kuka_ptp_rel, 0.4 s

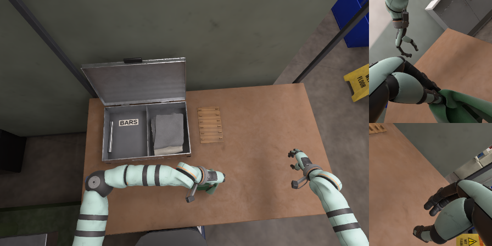R joints 116 124 -124 109 98 -40 23, 418 -544 992, 8 -1 -100, 99 -9 9, 28, tips 13 19 104, 18 60 105, 3 59 105. L joints 94 18 -69 96 95 -53 22, 365 -213 1015, 0 -20 -98, -1 98 -20, 0, tips 12 -34 106, 17 -44 106, 3 -42 106. Torso joints 238. Base. Camera 298 -72 1891, 34 -3 -94, -9 -100 0

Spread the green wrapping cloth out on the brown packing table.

R: GRIP(28.3)
L: PTP_REL {A1 -2.15, A2 -6.90, A3 -0.88, A4 -7.40, A5 -3.94, A6 3.67, A7 -3.43}
